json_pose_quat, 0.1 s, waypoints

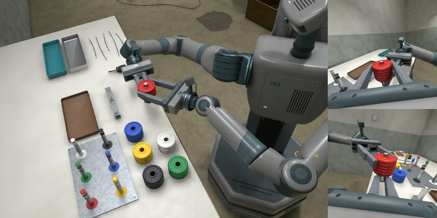R 252 -513 82, 74 62 -26, 64 -77 0, 15. L 253 -511 139, -19 -97 -12, -98 20 0, 69. Camera 895 -133 875, -58 -29 -76, -35 93 -9
{"right": {"position": [0.252, -0.513, 0.082], "rotation": [0.208, -0.746, -0.271, -0.571], "gripper": 0.015}, "left": {"position": [0.253, -0.511, 0.139], "rotation": [0.513, 0.474, -0.579, 0.421], "gripper": 0.069}}

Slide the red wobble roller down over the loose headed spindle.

{"right": {"position": [0.252, -0.515, 0.037], "rotation": [0.208, -0.746, -0.270, -0.572], "gripper": 0.000}, "left": {"position": [0.253, -0.513, 0.095], "gripper": 0.059}}
